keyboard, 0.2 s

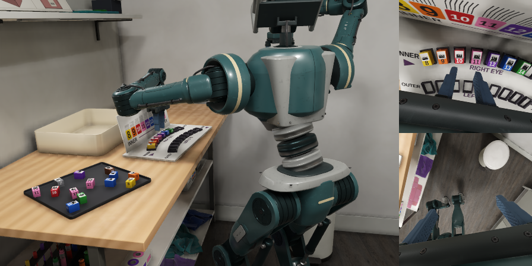R 350 179 1650, 0 100 0, 89 0 46, 110. L -180 412 1453, -1 100 -1, 37 1 93, 31. Base. Camera 1314, -1 29 96, 100 4 0

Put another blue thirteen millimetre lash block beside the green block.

L> a16 s59 k1 q16 j1
